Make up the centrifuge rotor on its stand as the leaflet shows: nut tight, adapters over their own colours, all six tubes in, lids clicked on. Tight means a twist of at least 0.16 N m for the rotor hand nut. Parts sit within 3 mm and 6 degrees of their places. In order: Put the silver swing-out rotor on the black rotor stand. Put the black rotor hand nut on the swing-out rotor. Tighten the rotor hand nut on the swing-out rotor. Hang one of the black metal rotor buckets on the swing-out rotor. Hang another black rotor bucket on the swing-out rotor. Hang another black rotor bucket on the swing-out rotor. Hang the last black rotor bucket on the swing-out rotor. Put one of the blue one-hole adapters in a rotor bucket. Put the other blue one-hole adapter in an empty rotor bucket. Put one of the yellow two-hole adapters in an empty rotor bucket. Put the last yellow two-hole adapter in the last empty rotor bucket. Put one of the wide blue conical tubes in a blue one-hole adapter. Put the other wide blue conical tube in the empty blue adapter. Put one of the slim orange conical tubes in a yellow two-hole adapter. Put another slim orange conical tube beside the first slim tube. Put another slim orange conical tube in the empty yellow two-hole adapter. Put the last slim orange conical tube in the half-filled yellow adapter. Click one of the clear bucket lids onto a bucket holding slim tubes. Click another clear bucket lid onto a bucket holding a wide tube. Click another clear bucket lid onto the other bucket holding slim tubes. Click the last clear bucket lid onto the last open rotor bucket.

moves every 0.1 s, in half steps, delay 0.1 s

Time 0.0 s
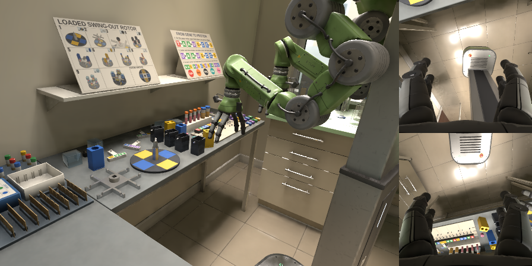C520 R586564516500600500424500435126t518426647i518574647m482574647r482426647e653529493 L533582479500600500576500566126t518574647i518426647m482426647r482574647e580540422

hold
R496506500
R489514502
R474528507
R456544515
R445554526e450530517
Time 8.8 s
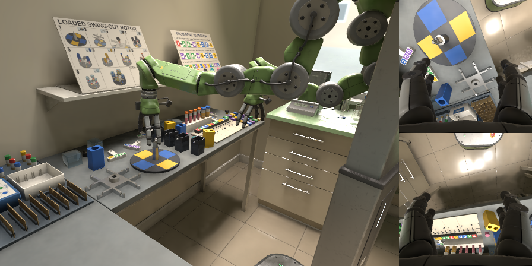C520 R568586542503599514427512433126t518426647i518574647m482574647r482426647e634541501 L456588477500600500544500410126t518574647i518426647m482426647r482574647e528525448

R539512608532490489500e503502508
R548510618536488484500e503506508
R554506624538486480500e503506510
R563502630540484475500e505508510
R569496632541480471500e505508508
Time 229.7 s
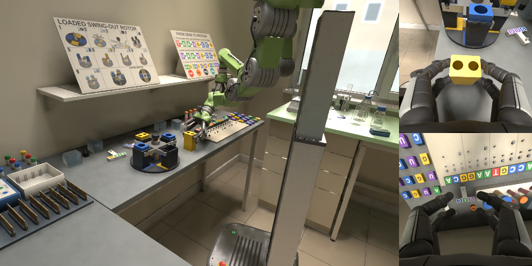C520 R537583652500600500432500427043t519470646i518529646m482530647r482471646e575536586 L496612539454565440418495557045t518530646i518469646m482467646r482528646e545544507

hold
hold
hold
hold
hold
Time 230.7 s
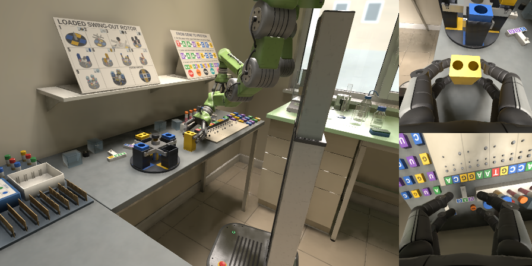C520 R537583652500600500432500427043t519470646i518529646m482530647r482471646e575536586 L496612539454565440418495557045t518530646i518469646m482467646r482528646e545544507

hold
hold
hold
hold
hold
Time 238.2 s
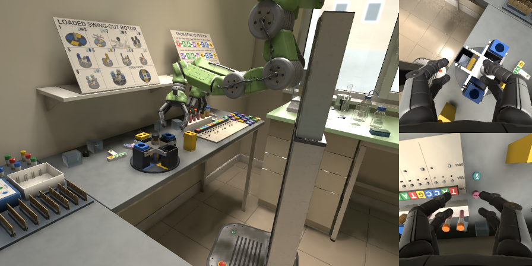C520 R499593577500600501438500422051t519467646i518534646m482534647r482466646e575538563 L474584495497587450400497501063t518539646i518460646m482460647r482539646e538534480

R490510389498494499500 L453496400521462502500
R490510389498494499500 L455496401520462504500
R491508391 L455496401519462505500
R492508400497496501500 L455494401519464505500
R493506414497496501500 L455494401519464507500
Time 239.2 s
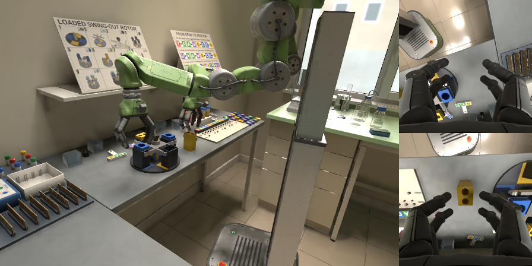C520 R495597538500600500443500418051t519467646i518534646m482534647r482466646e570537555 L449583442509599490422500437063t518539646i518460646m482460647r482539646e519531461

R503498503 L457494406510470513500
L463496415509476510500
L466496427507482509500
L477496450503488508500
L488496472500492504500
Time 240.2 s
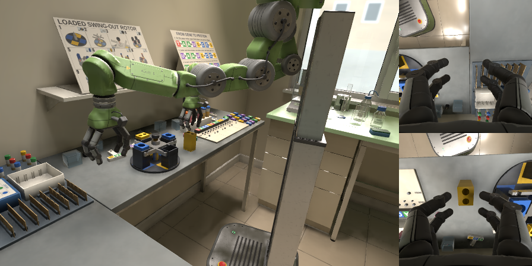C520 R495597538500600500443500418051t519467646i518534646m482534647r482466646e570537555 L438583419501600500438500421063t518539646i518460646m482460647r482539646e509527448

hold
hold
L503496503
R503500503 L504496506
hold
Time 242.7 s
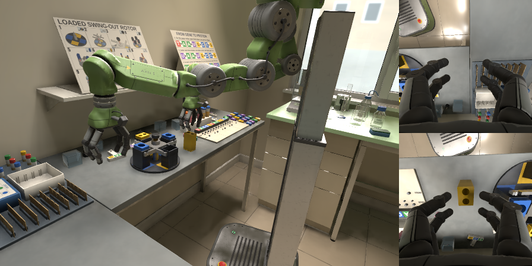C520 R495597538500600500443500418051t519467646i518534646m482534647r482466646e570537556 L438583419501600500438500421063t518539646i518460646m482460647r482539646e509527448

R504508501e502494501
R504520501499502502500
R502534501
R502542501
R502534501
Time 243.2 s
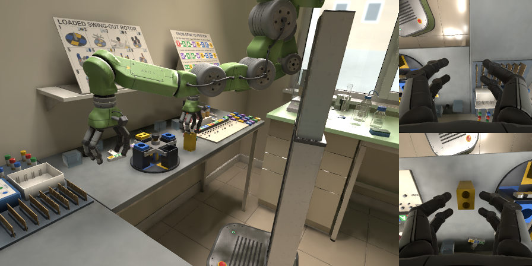C520 R495604538500600500442500419051t519467646i518534646m482534647r482466646e571539556 L438583419500600500438500421063t518539646i518460646m482460647r482539646e509526448

R502520501
R502508501
hold
hold
hold
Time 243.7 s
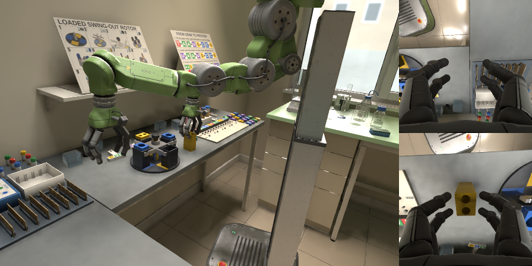C520 R495607538500600500442500419051t519467646i518534646m482534647r482466646e571540556 L438583419501600500438500421063t518539646i518460646m482460647r482539646e509526448

hold
hold
hold
hold
hold
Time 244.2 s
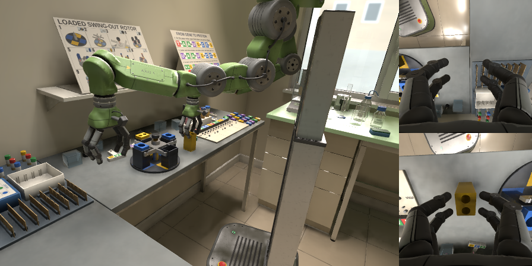C520 R495607538499600500442500419051t519467646i518534646m482534647r482466646e571540556 L438583419501600500438500421063t518539646i518460646m482460647r482539646e509526448

hold
hold
hold
hold
hold
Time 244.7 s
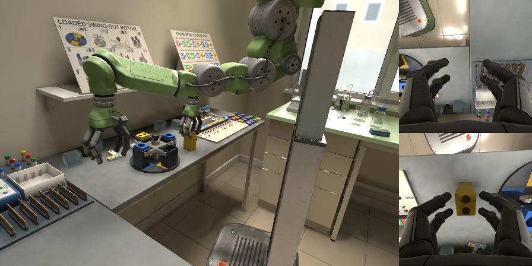C520 R495607538499600500442500419051t519467646i518534646m482534647r482466646e571540556 L438583419501600500438500421063t518539646i518460646m482460647r482539646e509526448

hold
hold
hold
hold
Rt500503500i500496500m500496500r500503500
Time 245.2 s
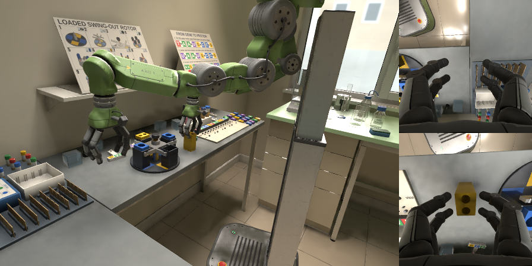C520 R495607538499600500442499419051t519467646i518534646m482534647r482466646e571540556 L438583419501600500438500421063t518539646i518460646m482460647r482539646e509526448

Rt500509500i500491500m500490500r500509500
Rt500511500i500489500m500488500r500511500
Rt500502500i500495499m500495499r500504500
Rt500509497i500485495m500485495r500514496
Rt500518494i500474490m500474490r500525491
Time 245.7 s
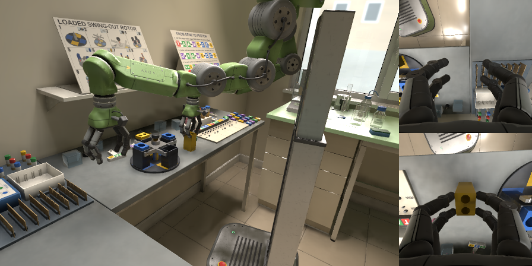C520 R495607538499600500442500419036t519474646i518525646m482525646r482473646e571540556 L438583419501600500438500421063t518539646i518460646m482460647r482539646e509526448

Rt500523491i500470487m500469487r500531487
Rt500522492i500471489m500471488
Rr500530488
hold
Ri500471488
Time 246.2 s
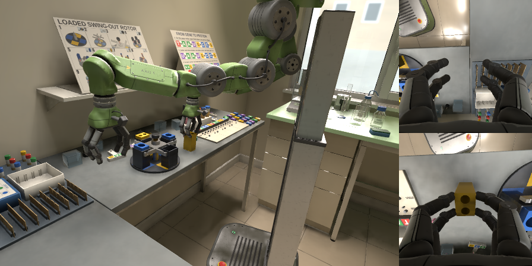C520 R495607538499600500442500419033t519476646i518524645m482524646r482475645e571540556 L438583419501600500438500421063t518539646i518460646m482460647r482539646e509526448

hold
R502494501
R504480501500496500500
R510464497500488500500
R520440488500472500500
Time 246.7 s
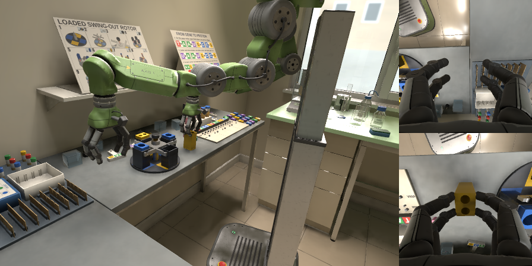C520 R496603538499600500445499416033t519476646i518524645m482524646r482475645e571539556 L438583419501600500438500421063t518539646i518460646m482460647r482539646e509526448

R530426477500458500500
R528422462500448500500
R515432446501440498500
R492444428501434498500
R471460420500432500500
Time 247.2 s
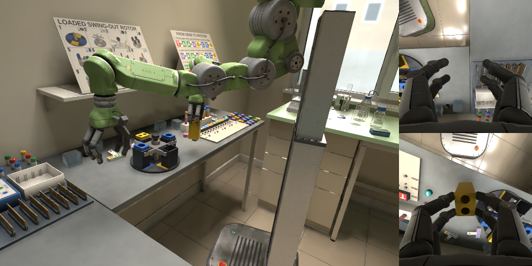C520 R499585525500600500492500400033t519476646i518524645m482524646r482475645e571533553 L438582419500600500438500421063t518539646i518460646m482460647r482539646e509526448

R460470420500432500500
R456476421500432500500
R454478420498432499500
R454478420497434501500
R452480419499438502500
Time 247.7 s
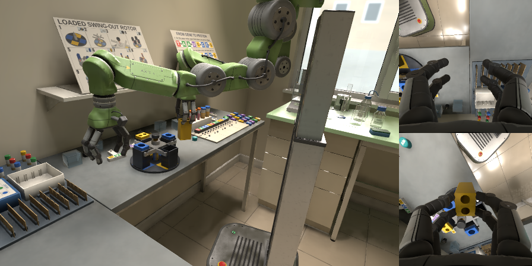C520 R486579503501600500553500415033t519476646i518524645m482524646r482475645e553528540 L437583419500600500438500421063t518539646i518460646m482460647r482539646e509526448

R453484422499442502500
R458492432497454501500
R468502449497466501500
R483510472499480504500
R495512490499490504500
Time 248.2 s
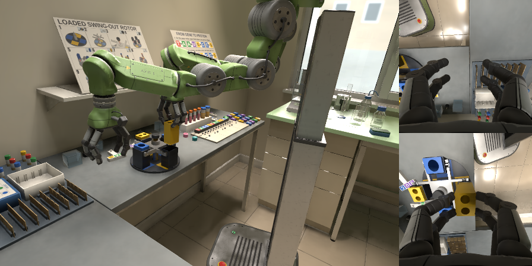C520 R476578487501600500581500441033t519476646i518524645m482524646r482475645e541523529 L437583419501600500438500421063t518539646i518460646m482460647r482539646e509526448

hold
hold
R503500503
hold
hold
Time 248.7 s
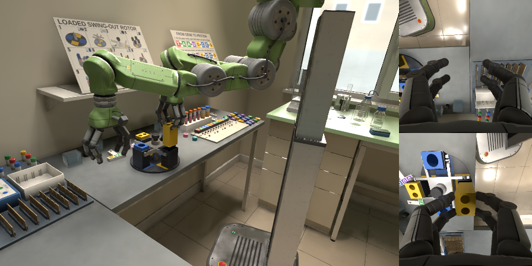C520 R476580487500600500582500442033t519476646i518524645m482524646r482475645e541523529 L438583419501600500438500421063t518539646i518460646m482460647r482539646e509526448

hold
hold
hold
hold
hold
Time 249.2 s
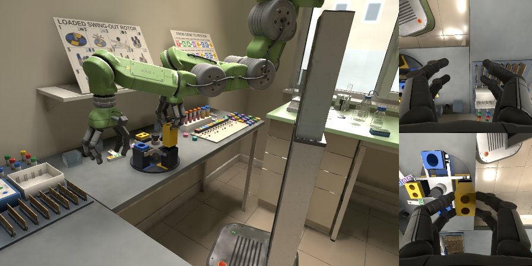C520 R476580487500600500582500442033t519476646i518524645m482524646r482475645e541524529 L438583419500600500438500421063t518539646i518460646m482460647r482539646e509526448

R504498501
hold
R504496501
R504496501
hold
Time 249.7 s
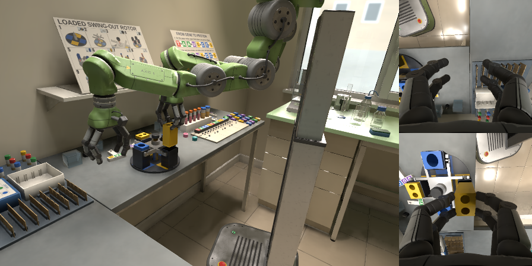C520 R476580487500600500582500442033t519476646i518524645m482524646r482475645e541524529 L438583419501600500438500421063t518539646i518460646m482460647r482539646e509526448

hold
hold
hold
hold
hold
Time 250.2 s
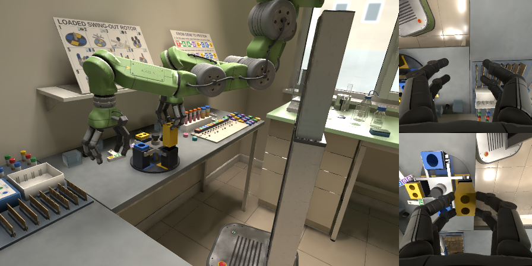C520 R476580487500600500582500442033t519476646i518524645m482524646r482475645e541524529 L438583419501600500438500421063t518539646i518460646m482460647r482539646e509526448

hold
hold
hold
hold
hold
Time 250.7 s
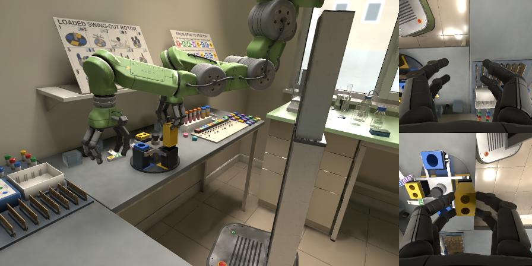C520 R476580487500600500582500442033t519476646i518524645m482524646r482475645e541524529 L438583419501600500438500421063t518539646i518460646m482460647r482539646e509526448

hold
R504500501500498500500
R502504501
R502508501
R501508503
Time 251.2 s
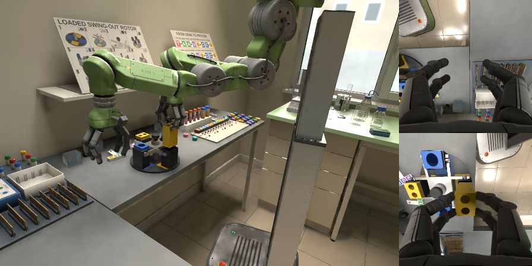C520 R476581487500600500582500443033t519476646i518524645m482524646r482475645e541524529 L438583419501600500438500421063t518539646i518460646m482460647r482539646e509526448

R501508503500498500500
R502508501
R504510501
R504510501
R504510501
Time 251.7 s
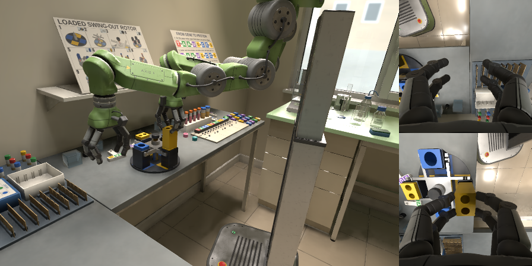C520 R476584487500600500583500444033t519476646i518524645m482524646r482475645e541525529 L438583419501600500438500421063t518539646i518460646m482460647r482539646e509526448

R504506501t500521491m500472489r500530487
R504502501
hold
hold
hold
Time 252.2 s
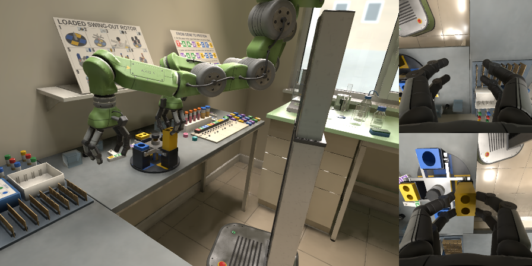C520 R476585487500600500583500444032t519476645i518524645m482524646r482475645e541526529 L438583419501600500438500421063t518539646i518460646m482460647r482539646e509526448

hold
hold
hold
R503510503
R503524503
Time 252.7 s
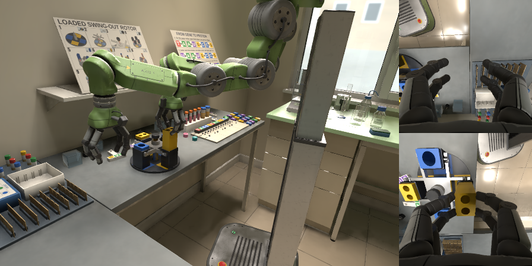C520 R476586487500600500583500444032t519476645i518525645m482524646r482475645e541526529 L438583419501600500438500421063t518539646i518460646m482460647r482539646e509526448

R503544503
R504556501
R506556502
R504546501
R503532503500498500500
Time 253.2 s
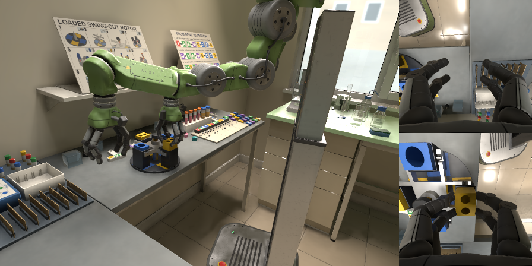C520 R476600487500600500583500444032t519476645i518525645m482524646r482475645e541530529 L438583419501600500438500421063t518539646i518460646m482460647r482539646e509526448

R503520503
R504508501
hold
R504500501
hold
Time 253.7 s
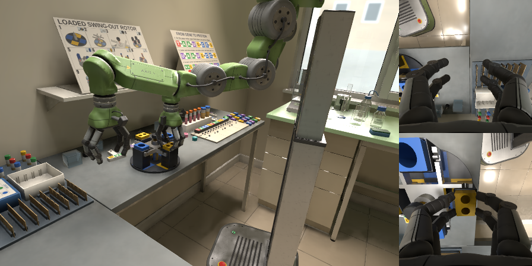C520 R476603488501600500583500444032t519476645i518525645m482524646r482476645e541531529 L438583419500600500438500421063t518539646i518460646m482460647r482539646e509526448

hold
hold
hold
hold
hold
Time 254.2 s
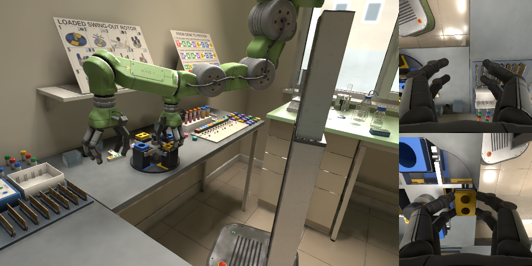C520 R476603487500600500583500444032t519476645i518525645m482524646r482476645e541531529 L438583419501600500438500421063t518539646i518460646m482460647r482539646e509526448

hold
hold
hold
hold
hold
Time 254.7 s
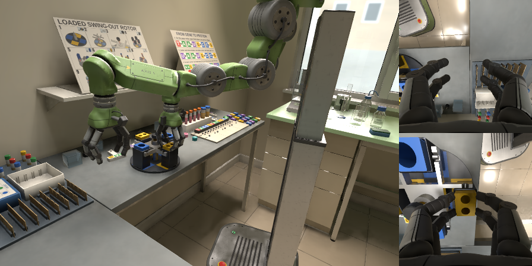C520 R476603487500600500583500444032t519476645i518525645m482524646r482476645e541531529 L438583419501600500438500421063t518539646i518460646m482460647r482539646e509526448

hold
hold
hold
hold
hold
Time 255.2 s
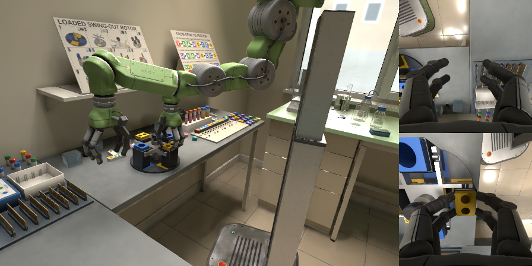C520 R476603487500600500583500444032t519476645i518525645m482524646r482476645e541531529 L438583419501600500438500421063t518539646i518460646m482460647r482539646e509526448

hold
hold
hold
hold
hold
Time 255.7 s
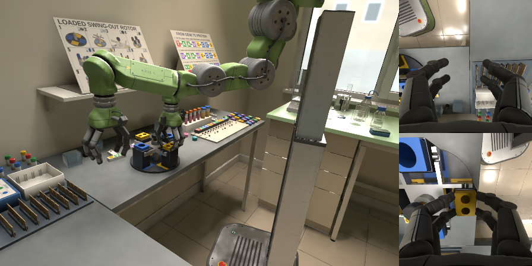C520 R476603487501600500583500444032t519476645i518525645m482524646r482476645e541531529 L438583419501600500438500421063t518539646i518460646m482460647r482539646e509526448

hold
hold
hold
hold
hold
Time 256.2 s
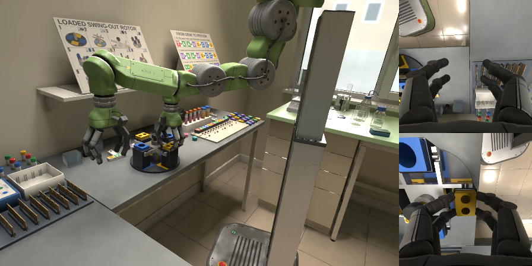C520 R476603487501600500583500444032t519476645i518525645m482524646r482476645e541531529 L438583419501600500438500421063t518539646i518460646m482460647r482539646e509526448

hold
hold
hold
hold
hold
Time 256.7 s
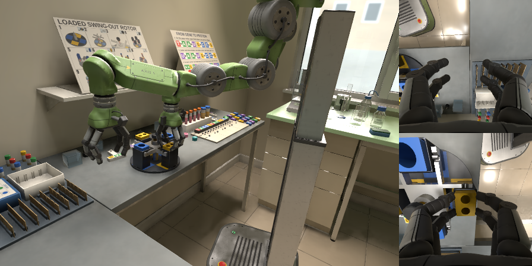C520 R476603487501600500583500444032t519476645i518525645m482524646r482476645e541531529 L438583419501600500438500421063t518539646i518460646m482460647r482539646e509526448

hold
hold
hold
hold
hold
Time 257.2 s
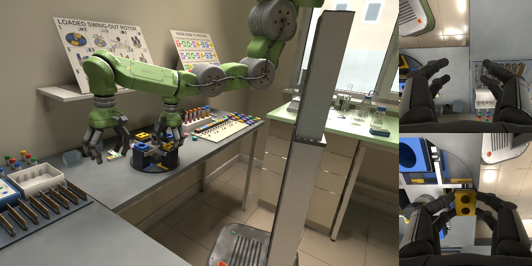C520 R476603487501600500583500444032t519476645i518525645m482524646r482476645e541531529 L438583419501600500438500421063t518539646i518460646m482460647r482539646e509526448

hold
hold
hold
hold
hold
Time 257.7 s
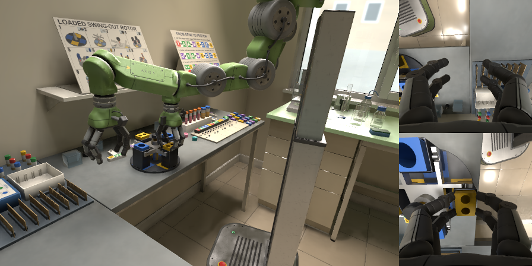C520 R476603487501600500583500444032t519476645i518525645m482524646r482476645e541531529 L438583419501600500438500421063t518539646i518460646m482460647r482539646e509526448

hold
hold
hold
hold
hold
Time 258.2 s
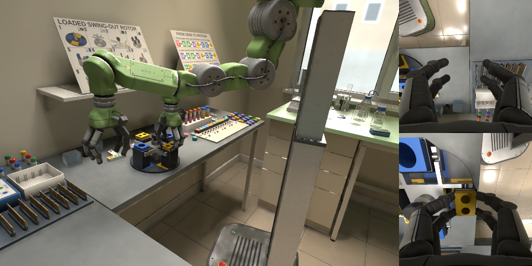C520 R476603487501600500583500444032t519476645i518525645m482524646r482476645e541531529 L438583419501600500438500421063t518539646i518460646m482460647r482539646e509526448

hold
hold
hold
hold
hold
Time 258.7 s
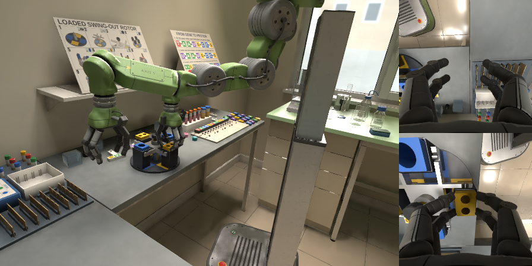C520 R476603487501600500583500444032t519476645i518525645m482524646r482476645e541531529 L438583419501600500438500421063t518539646i518460646m482460647r482539646e509526448

hold
hold
hold
hold
hold
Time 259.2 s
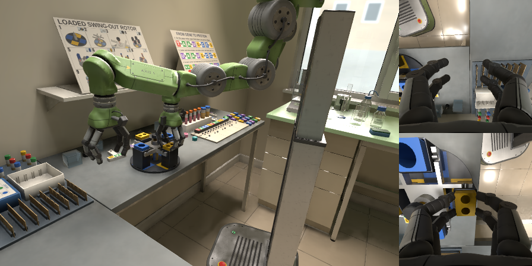C520 R476603487501600500583500444032t519476645i518525645m482524646r482476645e541531529 L438583419501600500438500421063t518539646i518460646m482460647r482539646e509526448

hold
hold
hold
hold
hold
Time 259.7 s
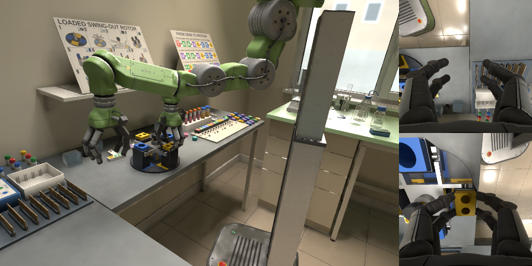C520 R476603487501600500583500444032t519476645i518525645m482524646r482476645e541531529 L438583419501600500438500421063t518539646i518460646m482460647r482539646e509526448

hold
hold
hold
hold
hold
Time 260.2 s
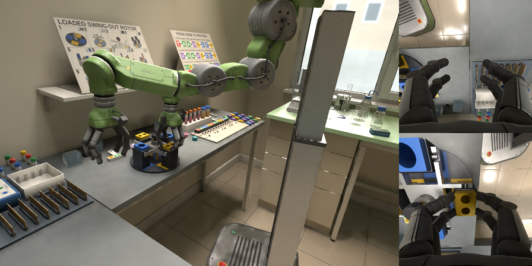C520 R476603487501600500583500444032t519476645i518525645m482524646r482476645e541531529 L438583419501600500438500421063t518539646i518460646m482460647r482539646e509526448

hold
hold
hold
hold
hold
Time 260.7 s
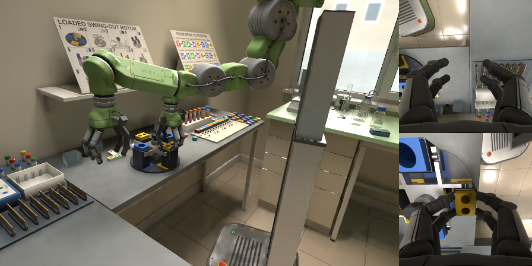C520 R476603487501600500583500444032t519476645i518525645m482524646r482476645e541531529 L438583419501600500438500421063t518539646i518460646m482460647r482539646e509526448

hold
hold
hold
hold
hold
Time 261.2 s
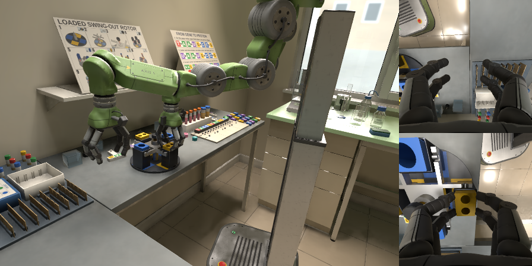C520 R476603487501600500583500444032t519476645i518525645m482524646r482476645e541531529 L438583419501600500438500421063t518539646i518460646m482460647r482539646e509526448

hold
hold
hold
hold
hold
